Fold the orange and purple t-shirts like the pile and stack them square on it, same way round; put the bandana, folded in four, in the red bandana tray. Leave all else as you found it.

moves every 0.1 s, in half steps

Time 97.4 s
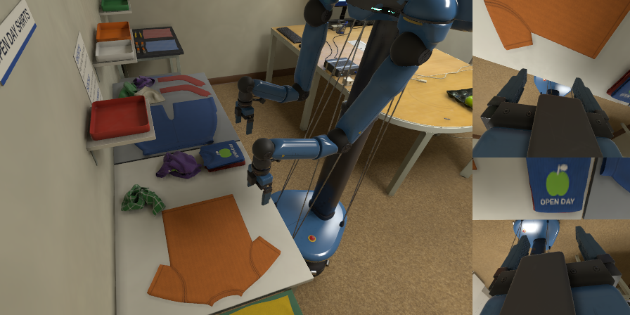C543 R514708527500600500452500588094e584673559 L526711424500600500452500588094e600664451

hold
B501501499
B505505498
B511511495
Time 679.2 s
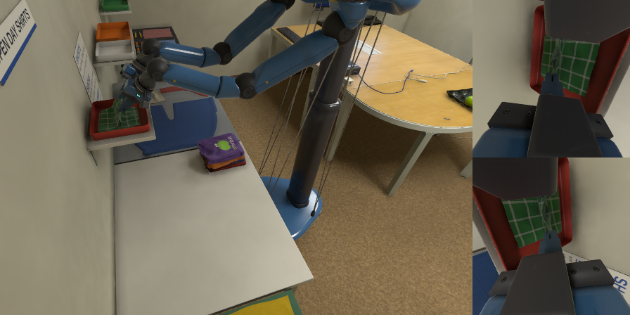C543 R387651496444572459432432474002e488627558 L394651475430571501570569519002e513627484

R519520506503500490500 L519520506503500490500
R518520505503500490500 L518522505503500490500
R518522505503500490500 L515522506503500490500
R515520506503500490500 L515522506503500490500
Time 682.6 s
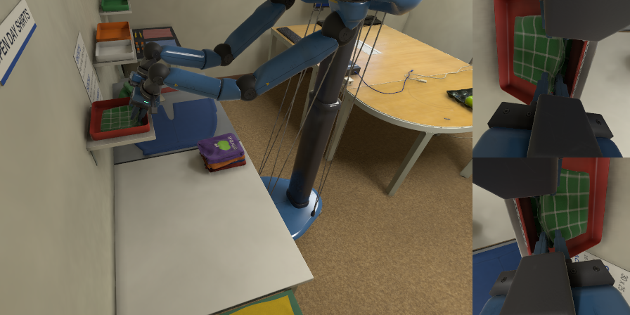C543 R397661499459584464421448469016e489629558 L404661478445583506582552524016e514629484

R513482505 L513480505
R513480505 L513478505
R511480504 L511480504
R512478502 L513480505
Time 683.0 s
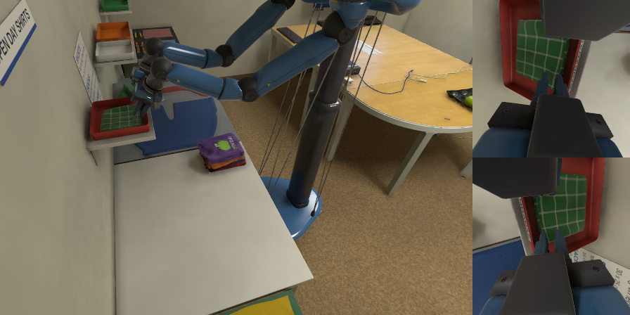C543 R400657500459584464421448469016e490630559 L407657479445583506582552524016e515631485

R516476504 L513474505
R518470505499500502500 L515470506
R519466506500500504500 L521466507499500502500
R523464508500500504500 L523464508498500503500
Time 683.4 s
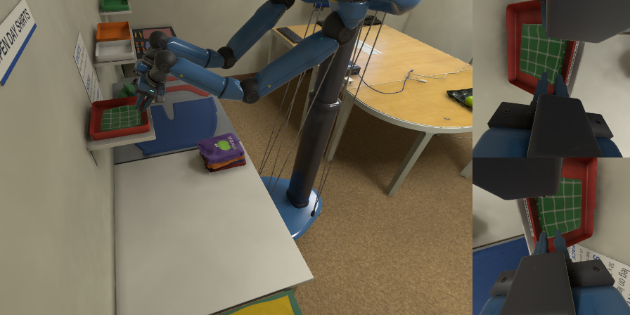C543 R403650501457583464422446469016e492633559 L411650480444583506581553524016e516632485

R526464508498500503500 L523464508497500505500
R526462508497500505500 L525462509498500508500
R527460509498500508500 L528460511498500508500
R531460510497500510500 L531458510498500508500
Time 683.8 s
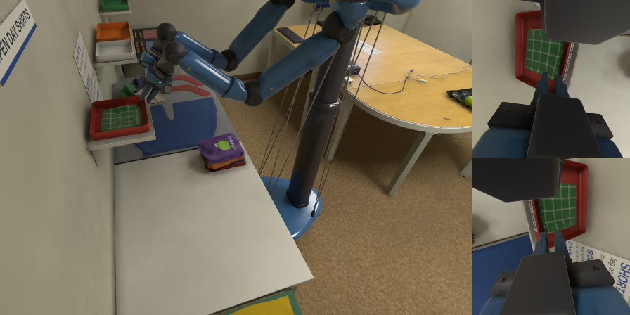C543 R409641503453580463425441470016e495636560 L416641483439579504578558522016e519636487

R533458511496500511500 L533456511497500510500
R533462511497500510500 L531462510497500510500
R527468509498500508500 L526470510495500509500
R518480505497500505500 L517480507497500505500
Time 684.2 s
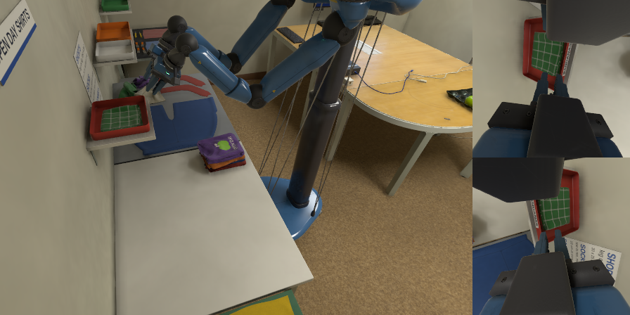C543 R416634505447575461429435472016e499640561 L423634485434575502574564521016e523640488

hold
R500500500 L500498500
L498502499500500500500
L500500500
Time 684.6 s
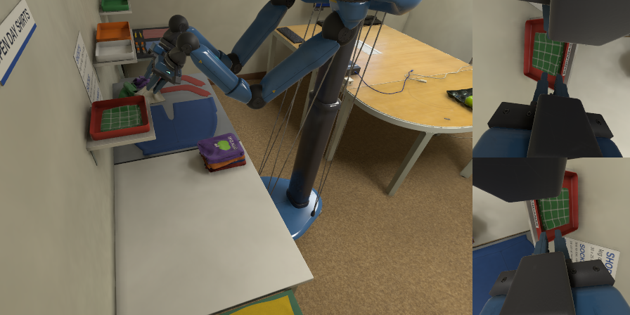C543 R416634505447575460429435472016e499641561 L423634485434575502574564521016e523640488

R506498506501500503540 L511498501499500502540
R520496514500500504540 L524496502498500503540
R534496521499500506540 L539496504495500504540
R542494528500500509540 L551494503493500508540
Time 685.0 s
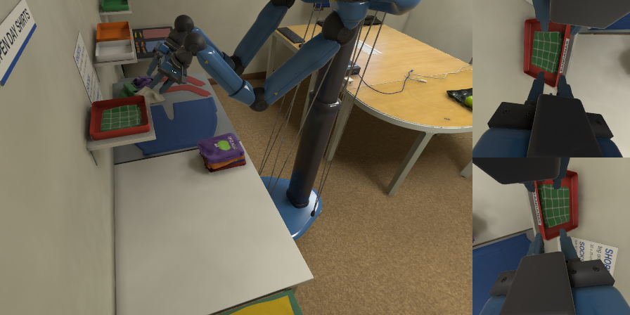C543 R421633508444573460432432472042e502644563 L429633485432573500572567519036e526644489

R546494533501500510540 L558496503493498508540
R548494534501500510540 L558496503493498508540
R548496534500500509538 L556494502493500508537
R546496533500500509500 L556496502493500508500
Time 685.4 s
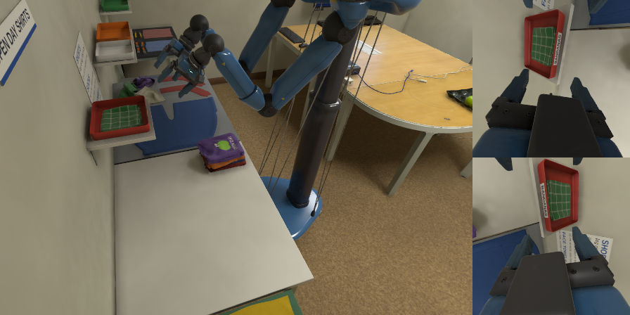C543 R431632516439568460437427472089e510651567 L441632485427568496567573516093e535651490

R546496533501500510500 L555496504493500508500
R546496533501500510500 L555496504493498508500
R546494533499500511500 L558496503493498508500
R547494531499502511500 L557496505493500508500
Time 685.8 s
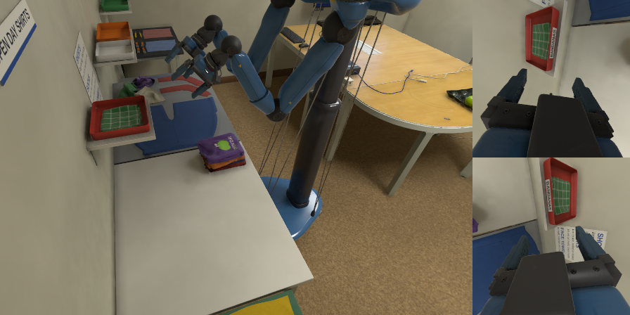C543 R442631523433563460443422473094e519658572 L454631486423563492562577513094e546658492

R549496532501502510500 L558494503493500508500
R546496533501500510500 L556494502493500508500
R541496530500500509500 L551496503493498508500
R535496524501500507500 L542496503494498506500
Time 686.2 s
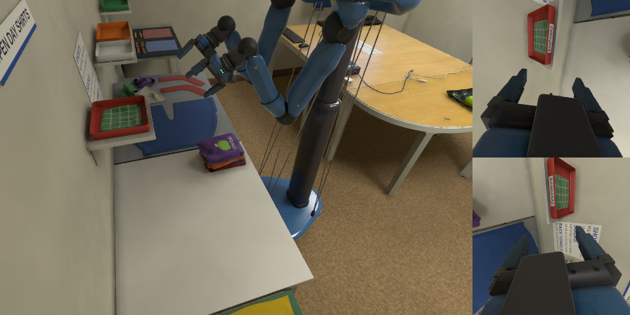C543 R451630529429558461449419473094e528662577 L466630487419558489557582509094e556662493

R523498515 L527498501496500503500
hold
R500500500500500500500 L500500500
L498500499500500500500
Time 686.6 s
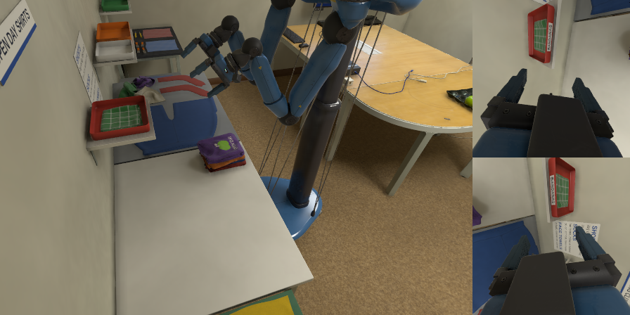C543 R454630531428557461450418472094e530663579 L468630487419557488557582508094e559663494

hold
hold
hold
hold
